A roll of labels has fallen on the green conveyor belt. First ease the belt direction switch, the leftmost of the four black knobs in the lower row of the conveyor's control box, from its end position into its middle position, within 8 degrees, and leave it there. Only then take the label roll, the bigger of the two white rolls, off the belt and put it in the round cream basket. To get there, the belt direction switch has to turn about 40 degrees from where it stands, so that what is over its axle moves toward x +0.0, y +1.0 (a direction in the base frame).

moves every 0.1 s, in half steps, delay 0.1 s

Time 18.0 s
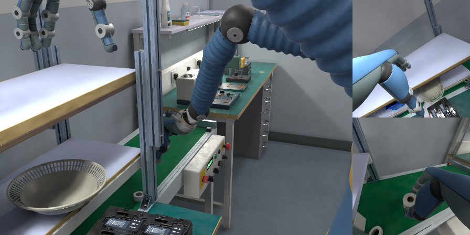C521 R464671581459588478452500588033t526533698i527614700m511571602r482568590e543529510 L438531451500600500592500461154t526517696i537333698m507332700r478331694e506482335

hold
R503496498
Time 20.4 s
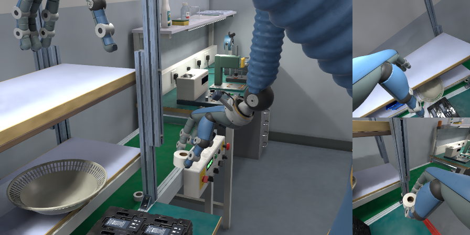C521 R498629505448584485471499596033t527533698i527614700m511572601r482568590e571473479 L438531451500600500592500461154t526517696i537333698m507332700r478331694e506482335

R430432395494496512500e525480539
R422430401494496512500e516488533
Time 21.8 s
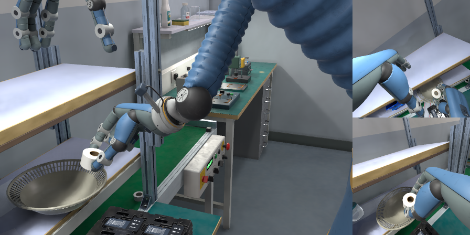C521 R436609461431570484468490594034t527533698i527614700m511572601r482568590e555492486 L438531451500600500592500461154t526517696i537333698m507332700r478331694e506482335

R401580492505482494500e434618528
R413584506506476484500
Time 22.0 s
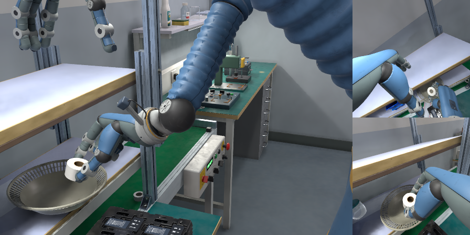C521 R426616459433572483464489593034t527533698i527614700m511572601r482568590e549502488 L438531451500600500592500461154t526517696i537333698m507332700r478331694e506482335

R432576519504472475500
R453560527503472470500
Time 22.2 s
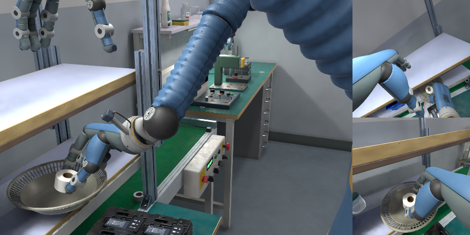C521 R421623459438576480459490591034t527533698i527614700m511572601r482568590e548505489 L438531451500600500592500461154t526517696i537333698m507332700r478331694e506482335

R471542531502474472500
R483526527501478474500
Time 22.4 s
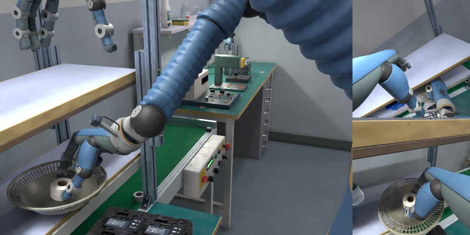C521 R417629462450583476449495586034t527533698i527614700m511572601r482568590e546511493 L438531451500600500592500461154t526517696i537333698m507332700r478331694e507482335

R491516521502484479500
R496510518501488484500
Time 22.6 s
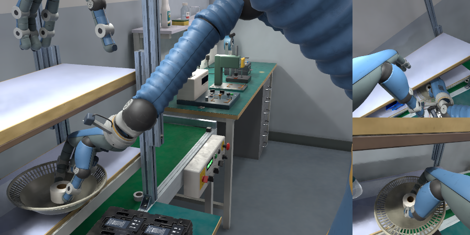C521 R416631464456586473445498583034t527533698i527614700m511572601r482568590e545511494 L438531451500600500592500461154t526517696i537333698m507332700r478331694e507482335

hold
R502500506500496497500
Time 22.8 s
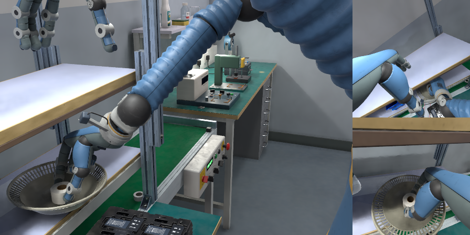C521 R416633465462588472442500581034t527533698i527614700m511572601r482568590e545513497 L438531451500600500592500461154t526517696i537333698m507332700r478331694e507482335

hold
R503494500501500502500
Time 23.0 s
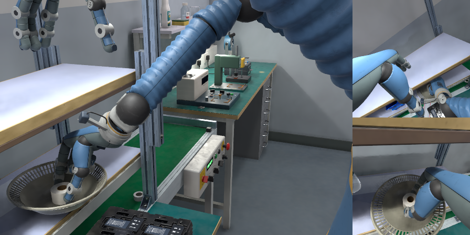C521 R416633465462588472441501581034t527533698i527614700m511572601r482568590e545513497 L438531451500600500592500461154t526517696i537333698m507332700r478331694e507482335

hold
hold
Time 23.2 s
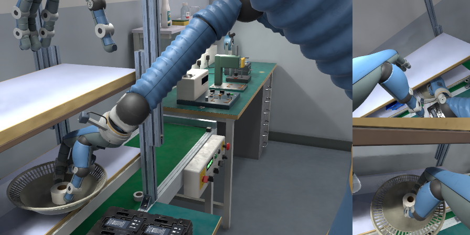C521 R415633465462588472441500581034t527533698i527614700m511572601r482568590e545513497 L438531451500600500592500461154t526517696i537333698m507332700r478331694e507482335

R504498502t500506499i501494499
R504500502t500501500i500499500
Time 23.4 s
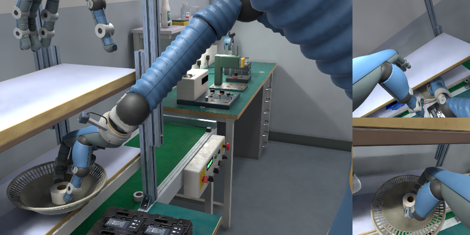C521 R415633465462588472441500581034t527533698i527614700m511572601r482568590e545513497 L438531451500600500592500461154t526517696i537333698m507332700r478331694e506482335

Rt500499500i500502500
Rt500497500i500503500
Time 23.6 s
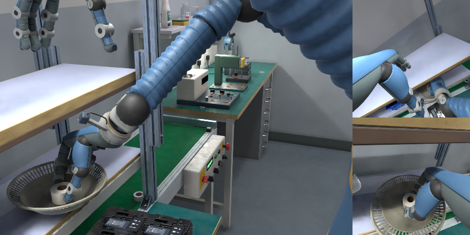C521 R415633465462588472441500581035t527532698i527615700m511572601r482568590e545513497 L438531451500600500592500461154t526517696i537333698m507332700r478331694e506482335

Rt500496500i500503500
Rt500492500i500508500m500499505r500498504
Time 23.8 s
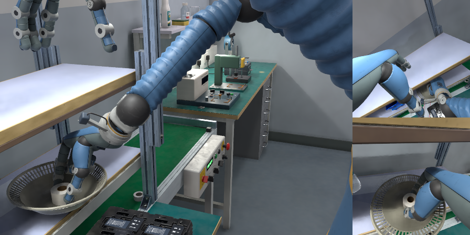C521 R415633465462588472441500581038t527531698i527617700m511572601r482568590e545513497 L438531451500600500592500461154t526517696i537333698m507332700r478331694e506482335

Rt500492500i500509500m500499509r500498508
R506494501t500495500m500499509r500498508
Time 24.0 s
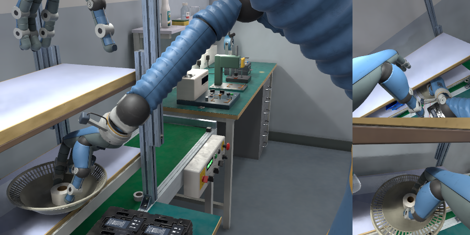C521 R415633465462588472441500581046t527525698i527624700m511571606r482567594e545513497 L438531451500600500592500461154t526517696i537333698m507332700r478331694e507482335

R511486502m500500510r500499509
R521474502500502503500m500500509r500499508
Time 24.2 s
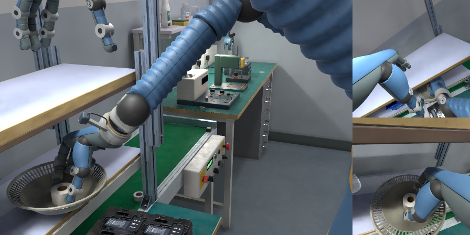C521 R415633465462588472441500581049t527523698i527626700m511571610r482566598e545513497 L438531451500600500592500461154t526517696i537333698m507332700r478331694e507482335

R537458503499504506500m500499508r500499507
R554446503499508508500
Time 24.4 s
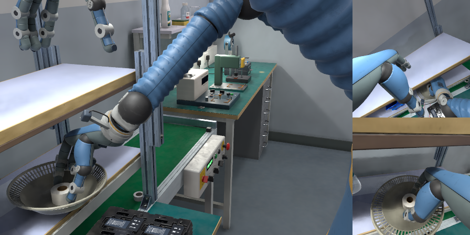C521 R417631465461588473442499581049t527523698i527626700m511571616r482565604e546511497 L438531451500600500592500461154t526517696i537333698m507332700r478331694e506482335

R573434502498512511500
R592426498499516516500
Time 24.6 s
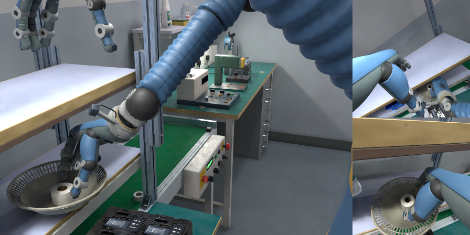C521 R421626466457586473444498583049t527523698i527626700m511570619r482565606e548506497 L438531451500600500592500461154t526517696i537333698m507332700r478331694e506482335

R605424492498518518500
R613428486497520520500
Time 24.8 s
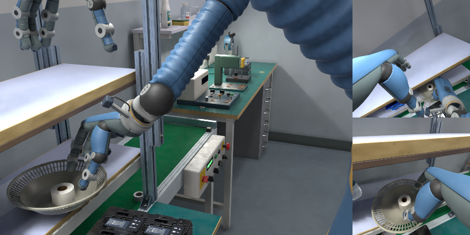C521 R431618465449583476449494586049t527523698i527626700m511570619r482565606e555495497 L438531451500600500592500461154t526517696i537333698m507332700r478331694e506482335

R612438481496520518500
R604450480496518515500
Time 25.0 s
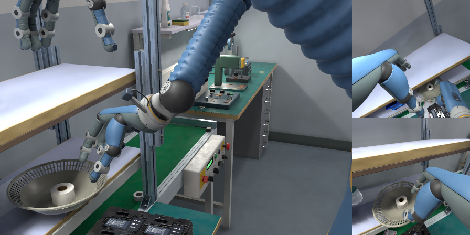C521 R438613465444580478454492588049t527523698i527626700m511570619r482565606e557492497 L438531451500600500592500461154t526517696i537333698m507332700r478331694e506482335

R585464481498514511500
R561476486499510508500
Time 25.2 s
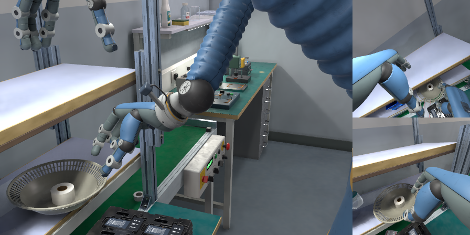C521 R446608463438576480459491591049t527523698i527626700m511570619r482565606e560487495 L438531451500600500592500461154t526517696i537333698m507332700r478331694e506482335

R536488492
hold
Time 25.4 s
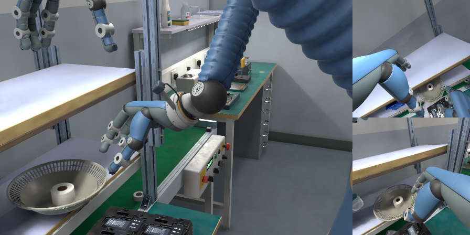C521 R451606462435574482463490592049t527523698i527626700m511570619r482565606e562484493 L438531451500600500592500461154t526517696i537333698m507332700r478331694e506482336

R507498500
hold
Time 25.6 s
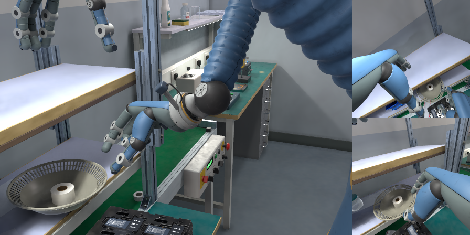C521 R452607462435574482463490592049t527523698i527626700m511570619r482565606e563484493 L438531451500600500592500461154t526517696i537333698m507332700r478331694e506482336

hold
hold
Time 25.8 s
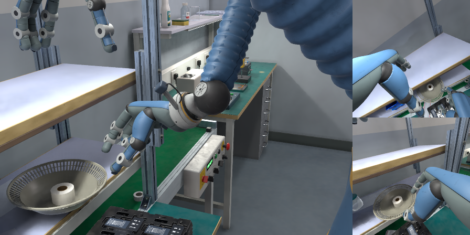C521 R452606462436574482462490592049t527523698i527626700m511570619r482565606e563484493 L438531451500600500592500461154t526517696i537333698m507332700r478331694e506482335

hold
hold
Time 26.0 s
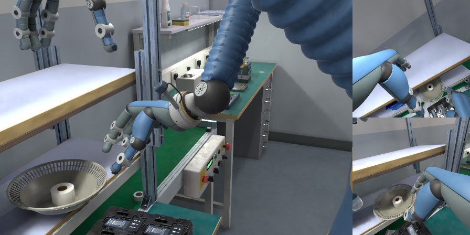C521 R452606461436574482462490592049t527523698i527626700m511570619r482565606e563483493 L438531451500600500592500461154t526517696i537333698m507332700r478331694e506482335

R502498503
R503498505
hold
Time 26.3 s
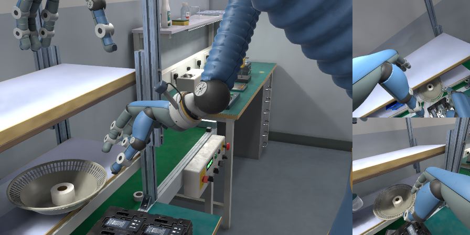C521 R452607462436574482462490592049t527523698i527626700m511570619r482565606e563484493 L438531451500600500592500461154t526517696i537333698m507332700r478331694e506482335

R504498502
hold
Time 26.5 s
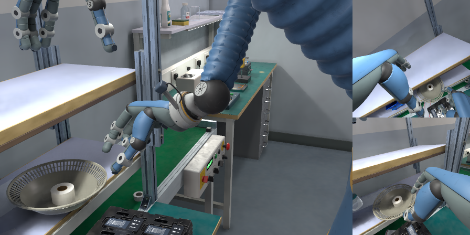C521 R452607462436575482462490592049t527523698i527626700m511570619r482565606e563484494 L438531451500600500592500461154t526517696i537333698m507332700r478331694e506482335

hold
hold
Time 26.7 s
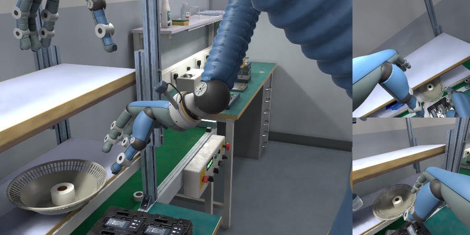C521 R452607462436574482462490592049t527523698i527626700m511570619r482565606e563484494 L438531451500600500592500461154t526517696i537333698m507332700r478331694e506482335

hold
hold
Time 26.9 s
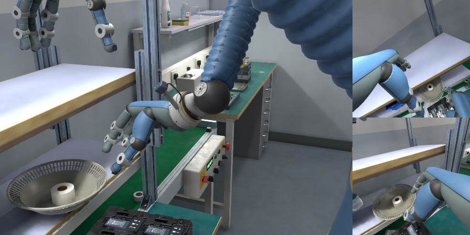C521 R452607462436574482462490592049t527523698i527626700m511570619r482565606e563484493 L438531451500600500592500461154t526517696i537333698m507332700r478331694e506482335

hold
hold
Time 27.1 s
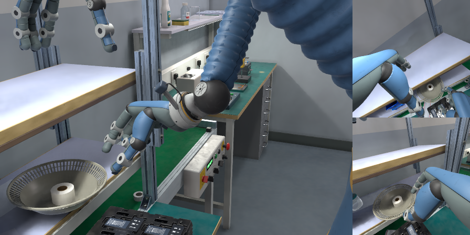C521 R452607462436574482462490592049t527523698i527626700m511570619r482565606e563484493 L438531451500600500592500461154t526517696i537333698m507332700r478331694e506482335

done
